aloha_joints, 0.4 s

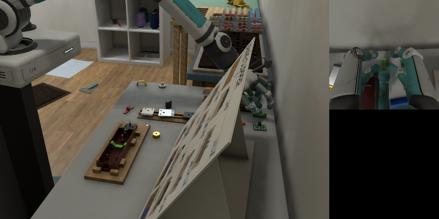R joints -20 58 76 -50 13 -155, 819 235 841, 63 5 -78, -58 -64 -51, 36, tips 0 -36 147, 35 -11 147, 12 17 147, 12 -17 93, -19 -6 147. Torso joints 670. Base. Camera 842 -751 1364, -30 81 -50, 94 34 0
[-0.351, 1.016, 1.320, -0.868, 0.219, -2.707, 0.22, 0.000, -0.036, 0.147, 0.035, -0.011, 0.147, 0.012, 0.017, 0.147, 0.012, -0.017, 0.093, -0.019, -0.006, 0.147, 0.670, 0.000, 0.000, 0.000]

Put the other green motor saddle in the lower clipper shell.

[-0.345, 1.091, 1.229, -0.812, 0.224, -2.769, 0.22, 0.000, -0.037, 0.147, 0.035, -0.011, 0.147, 0.012, 0.017, 0.147, 0.012, -0.017, 0.093, -0.019, -0.006, 0.147, 0.670, 0.000, 0.000, 0.000]
